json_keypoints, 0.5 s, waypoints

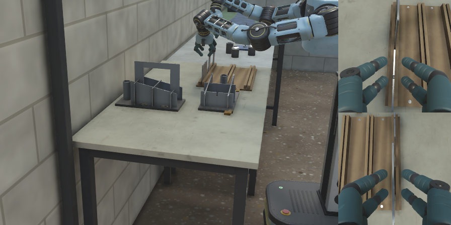R 550 -324 199, 5 47 -88, 99 -10 0, 21, tips 19 -19 131, 19 19 131, -19 19 131, -19 -19 131. L 572 -119 150, -5 -60 -80, -100 8 0, 22, tips 18 19 131, 19 -19 131, -19 -19 131, -19 19 131. Base. Camera 452 1984 597, 13 -93 -35, -99 -14 1
{"right": {"points": [544.4, -380.8, 304.8, 529.7, -322.1, 199.1, 570.9, -326.5, 199.1], "thumb": [18.5, -18.6, 131.1], "index": [18.6, 19.0, 130.9], "middle": [-18.6, 18.8, 130.6], "ring": [-18.6, -18.9, 131.1]}, "left": {"points": [577.7, -46.7, 245.7, 551.0, -117.1, 150.0, 592.5, -120.4, 149.9], "thumb": [18.1, 18.7, 131.0], "index": [18.6, -19.1, 131.4], "middle": [-18.6, -18.8, 130.8], "ring": [-18.6, 19.1, 130.8]}, "base": [0.0, 0.0, 0.000]}

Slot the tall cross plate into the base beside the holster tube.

{"right": {"points": [544.3, -380.2, 305.1, 529.4, -321.5, 199.4, 571.0, -325.8, 199.4], "index": [18.6, 19.3, 131.0], "middle": [-18.6, 19.1, 130.7]}, "left": {"points": [581.1, -50.8, 237.3, 552.5, -120.4, 141.5, 594.5, -125.0, 141.6], "thumb": [18.1, 19.4, 130.7], "index": [18.6, -19.8, 130.6], "middle": [-18.6, -18.7, 131.3], "ring": [-18.6, 18.7, 131.5]}}
